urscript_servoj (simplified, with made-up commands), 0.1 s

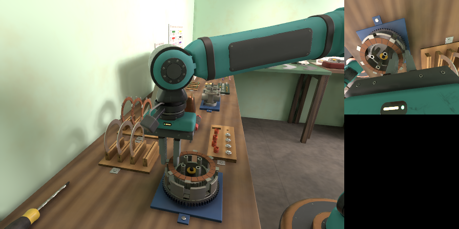R joints -30 12 88 0 80 113, 680 360 77, -1 0 -100, 99 13 -1, 19. Camera 532 744 371, 32 -86 -39, -93 -36 1
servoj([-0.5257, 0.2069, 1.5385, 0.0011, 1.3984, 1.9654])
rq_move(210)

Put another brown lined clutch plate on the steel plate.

servoj([-0.5251, 0.2070, 1.5509, 0.0010, 1.3854, 1.9650])
rq_move(254)
